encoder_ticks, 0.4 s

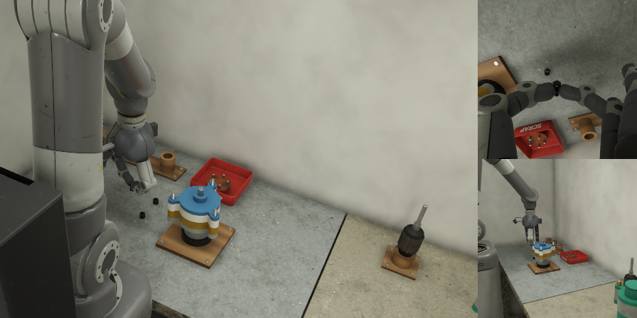R joints -5 2 14 135 -14 51 -62, 393 117 93, 1 1 -100, 38 93 1, 5, tips 0 -16 158, 30 100 174, 0 13 160, -30 96 176. Torso joints 654. Camera -376 -415 853, 77 28 -58, 41 -90 11
1992,2065,2212,3579,1894,2624,1348,5,0,-16,158,30,100,174,0,13,160,-30,96,176,654

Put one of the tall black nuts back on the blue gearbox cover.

2074,1932,2124,3579,1865,2788,1295,0,0,-10,155,30,98,175,0,4,156,-30,95,176,654
